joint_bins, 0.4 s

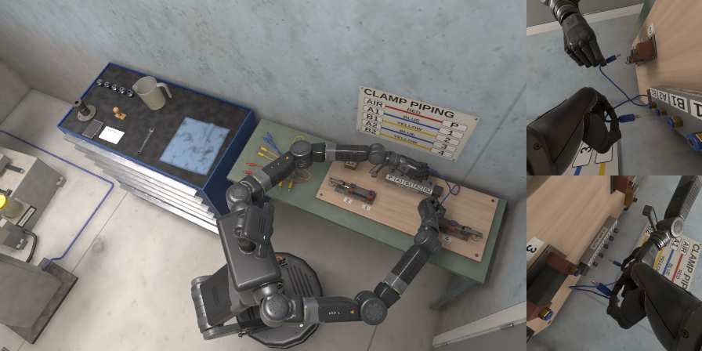R joints 81 19 -58 54 99 -39 -121, 769 -49 141, 92 20 -32, -25 96 -11, 0, tips 18 38 108, 19 52 108, 7 44 70, -10 41 62, -21 40 56. L joints 87 24 -76 53 107 -20 -95, 798 104 133, 89 -2 -45, -8 98 -19, 0, tips 17 -38 107, 19 -51 109, 7 -45 62, -10 -43 56, -22 -42 51. Torso joints 234. Base. Camera 156 -468 1594, 0 49 -87, 94 -30 -16

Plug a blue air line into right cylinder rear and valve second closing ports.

124 127 130 125 129 129 122 0 128 128 128 128 128 128 128 128 128 128 128 128 128 128 128 122 126 133 124 130 128 119 1 128 134 132 127 124 133 128 128 128 128 128 128 128 128 127 128 128 128 128
